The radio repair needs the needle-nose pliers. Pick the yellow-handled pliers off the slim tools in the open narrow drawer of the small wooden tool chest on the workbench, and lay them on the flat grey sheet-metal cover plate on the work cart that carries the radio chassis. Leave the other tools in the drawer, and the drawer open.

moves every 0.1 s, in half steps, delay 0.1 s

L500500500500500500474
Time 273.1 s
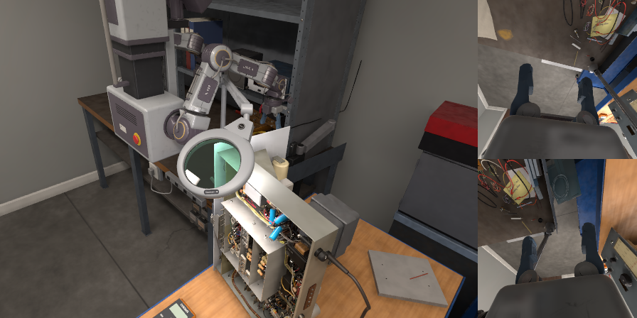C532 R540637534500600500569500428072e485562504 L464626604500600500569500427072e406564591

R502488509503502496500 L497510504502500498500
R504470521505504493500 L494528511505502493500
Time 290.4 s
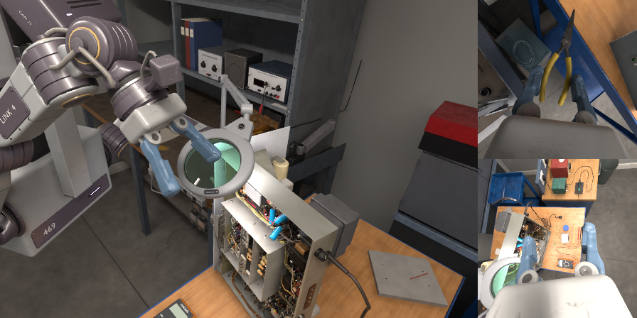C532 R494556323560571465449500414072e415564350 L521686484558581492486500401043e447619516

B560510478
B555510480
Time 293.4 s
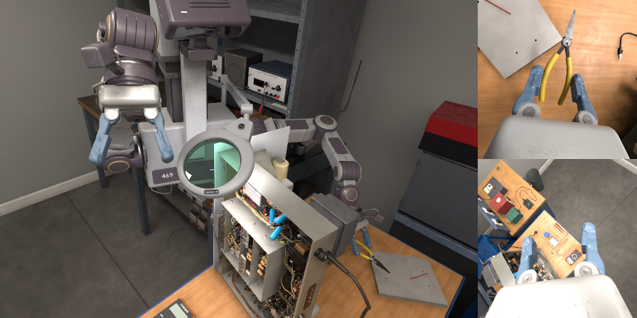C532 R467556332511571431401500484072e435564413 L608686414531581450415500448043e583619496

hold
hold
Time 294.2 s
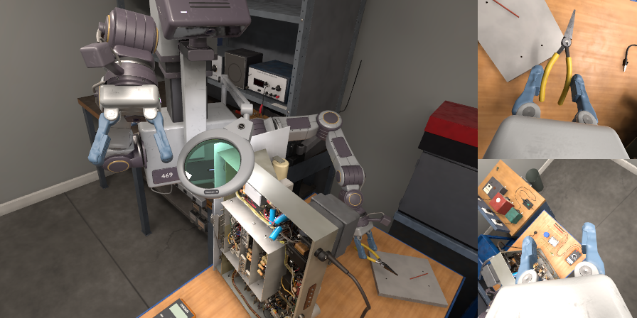C532 R466556332511571431401500484072e435564413 L614688412536581454421500439043e584612489

L580524466502458502500
L580524466502458502500
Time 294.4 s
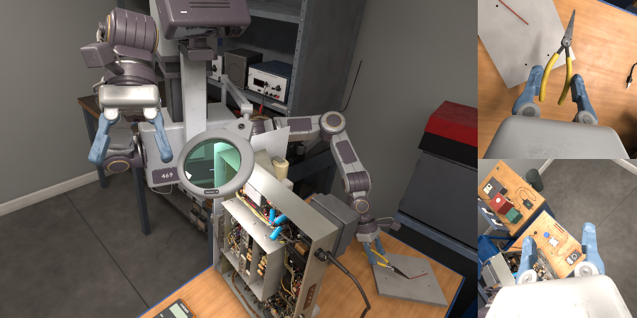C532 R466556332511571431401500484072e435564413 L621690409540582459429500430042e584608479

L577526468502458500500
L566530472500466500500
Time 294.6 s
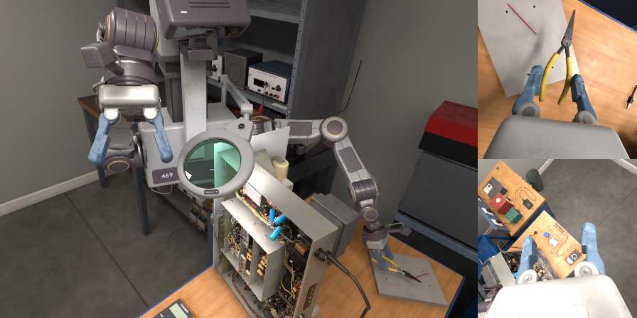C532 R466556332511571431401500484072e435564413 L628692406544583466439500421042e583609469

L551536477500474500500
L533544486500484500500
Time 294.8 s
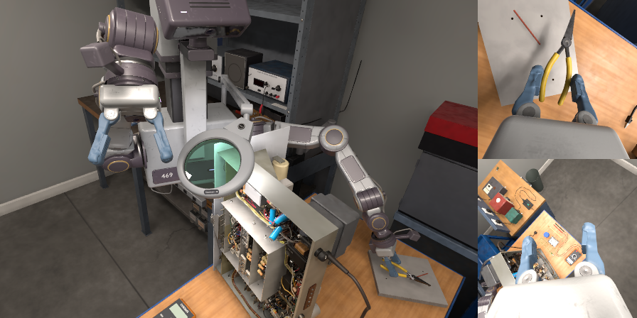C532 R466556332511571431401500484072e435564413 L634695403547583471447500415043e581612461

L520550490
L513548494
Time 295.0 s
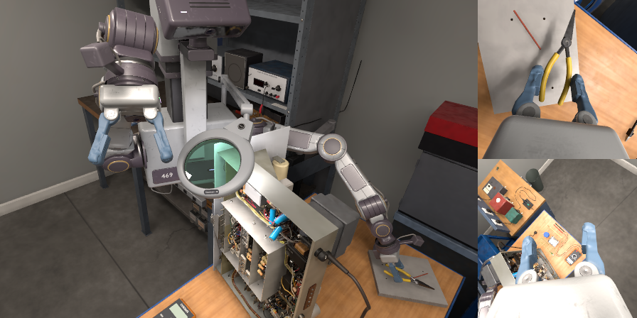C532 R466556332511571431401500484072e435564413 L637699402548583473451500413043e580617455

L511542498
L506526499
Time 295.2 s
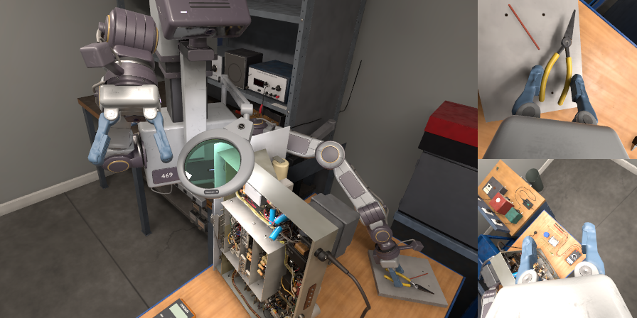C532 R466556332511571431401500484072e435564413 L638704402549583473452500412043e578621452

hold
hold
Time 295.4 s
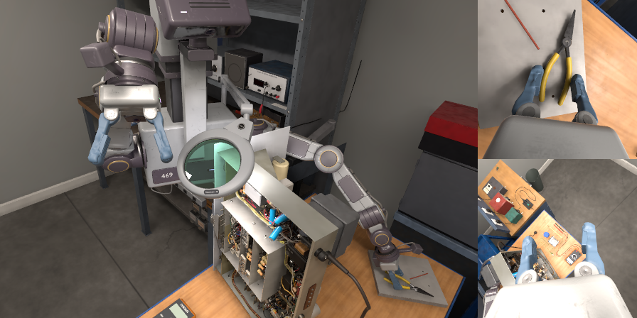C532 R466556332511571431401500484072e435564413 L638706401549583473452500412043e578624451

hold
L502500500500498500522
hold
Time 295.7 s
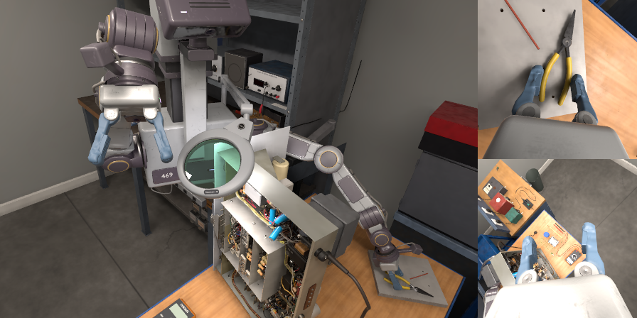C532 R466556332511571431401500484072e435564413 L638706401549583473452500412043e577624451

L500500500
hold
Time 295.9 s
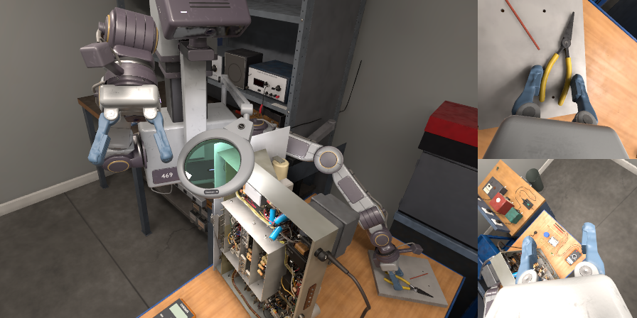C532 R466556332511571431401500484072e435564413 L638706401549583473452500412046e577624451

hold
hold
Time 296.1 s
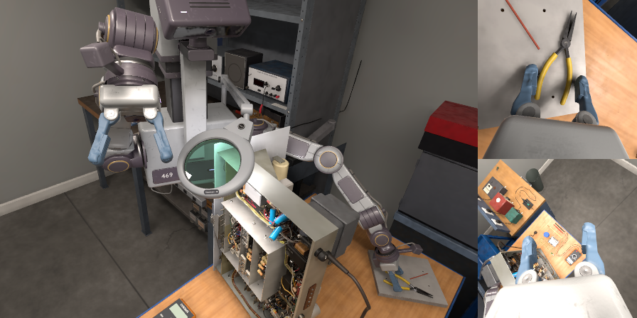C532 R466556332511571431401500484072e435564413 L638706401549583473452500412062e577624451

L500496500
L498482502
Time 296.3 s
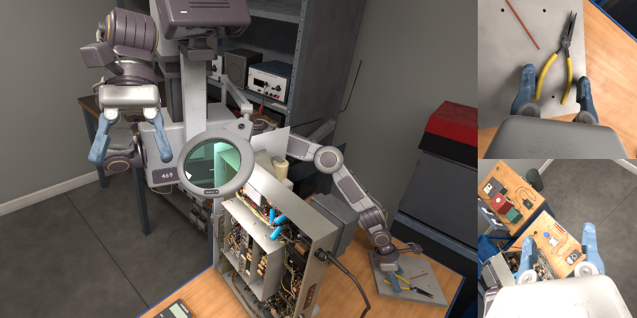C532 R466556332511571431401500484072e435564413 L638706401549583473452500412065e577624451

L497466504
L491450506
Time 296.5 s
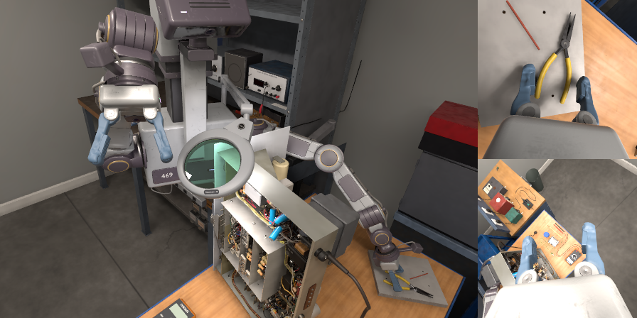C532 R466556332511571431401500484072e435564413 L638705402549583474452500412065e578623451

L482440509502500502500
L468430516503500505500
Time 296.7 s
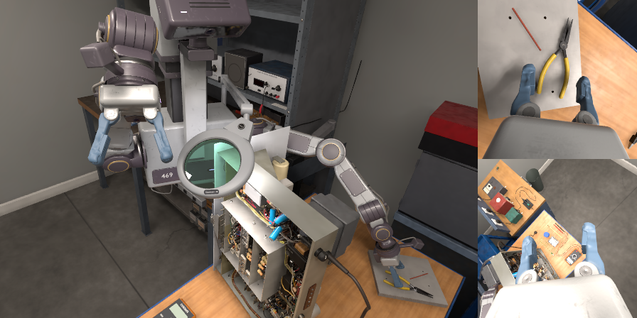C532 R466556332511571431401500484072e435564413 L637700402549583473452500412065e579619453

L457424522503500507500
L454426526503500507500e511442561
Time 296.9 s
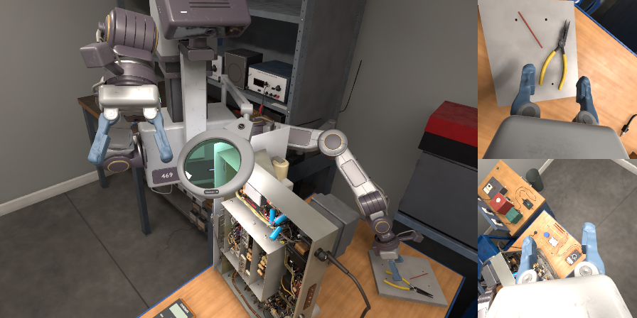C532 R466556332511571431401500484072e435564413 L634693404548584474452500412065e580614457

L459434525503500505500e508458554
L466448518503500505500
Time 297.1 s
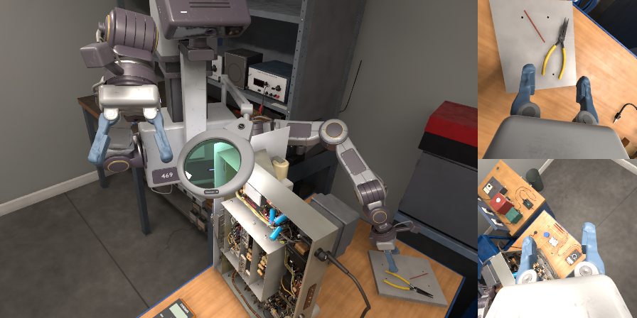C532 R466556332511571431401500484072e435564413 L630687406546585474452500412065e581608462

L475462512503500505500
L486478508
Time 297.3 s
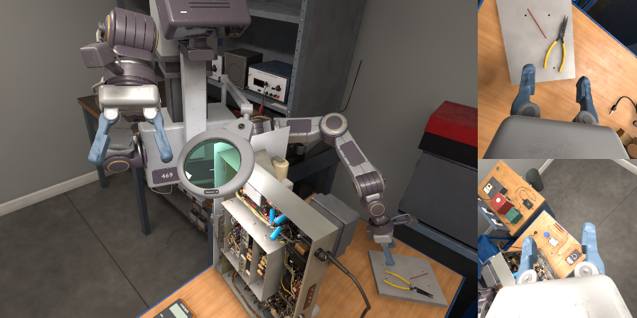C532 R466556332511571431401500484072e435564413 L627681408545586475452500412065e581604468

hold
hold
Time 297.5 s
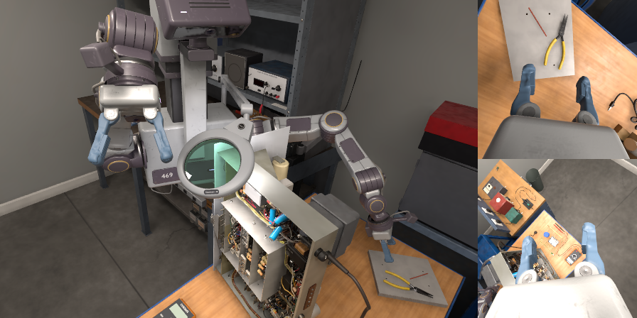C532 R466556332511571431401500484072e435564413 L626680408545586475452500412065e581603468

hold
hold
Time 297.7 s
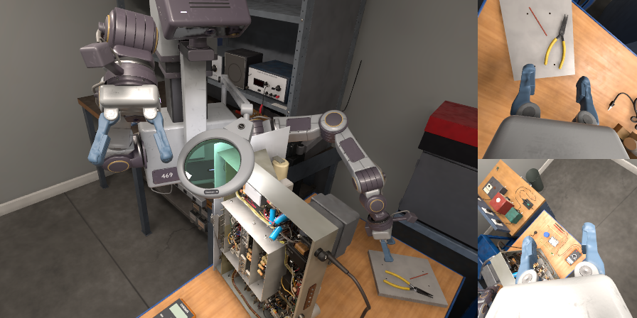C532 R466556332511571431401500484072e435564413 L626680408545586476452500412065e581603468

hold
hold
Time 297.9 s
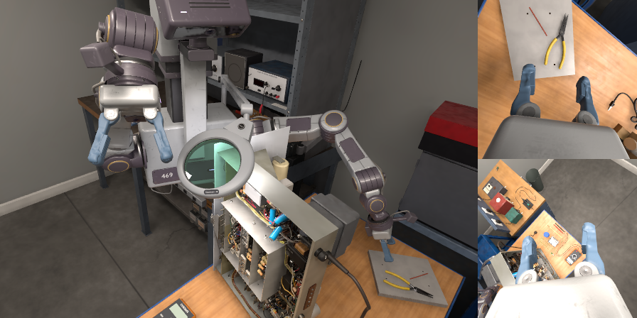C532 R466556332511571431401500484072e435564413 L626680408545586476452500412065e581603468

hold
hold
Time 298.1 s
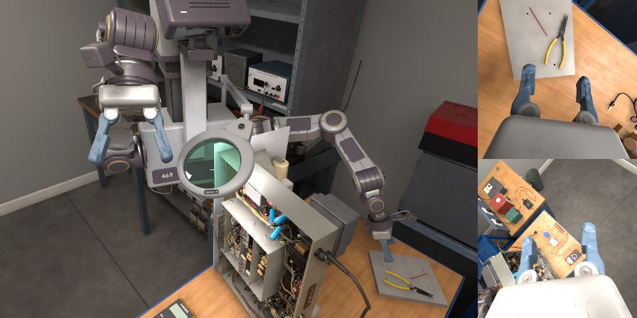C532 R466556332511571431401500484072e435564413 L626680408545586476452500412065e581603468

hold
hold
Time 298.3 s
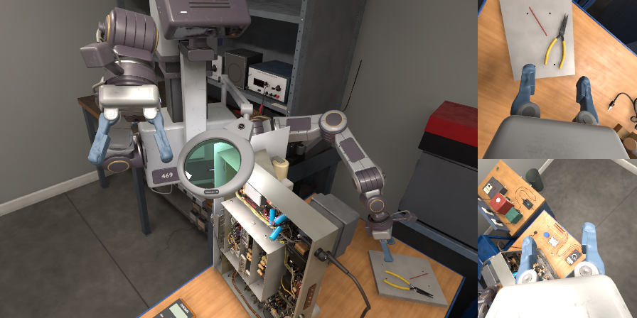C532 R466556332511571431401500484072e435564413 L626680408545586476452500412065e581603468

done
